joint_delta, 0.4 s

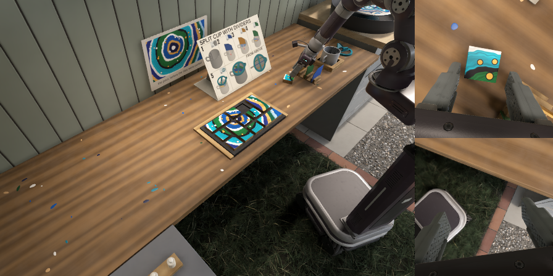R joints 35 43 -2 123 62 35 30, 404 -293 147, 26 43 -87, 84 -54 -1, 94. L joints 3 23 62 70 -61 17 -78, 488 269 66, 26 27 -93, 73 -68 0, 60. Torso joints 807. Base. Camera -498 1053 844, 64 -20 -74, -31 -95 -1

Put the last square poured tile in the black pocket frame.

L520573499438481486502500 B500500500
